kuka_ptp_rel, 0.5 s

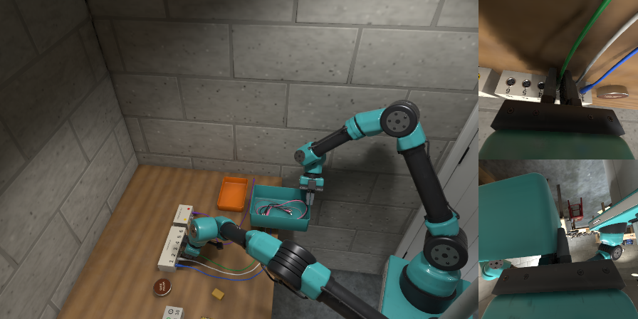R joints 8 30 106 20 59 -125, 509 -270 940, -17 62 -77, -96 -28 0, 3. L joints -13 70 58 -47 43 58, 886 99 846, 39 12 -91, -29 96 0, 11. Camera 374 652 2021, 32 -66 -68, -91 -42 -2

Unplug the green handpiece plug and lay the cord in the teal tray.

R: GRIP(0.5)
L: PTP_REL {A1 -2.29, A2 -11.84, A3 14.51, A4 -7.11, A5 -8.63, A6 5.12}
L: GRIP(0.0)
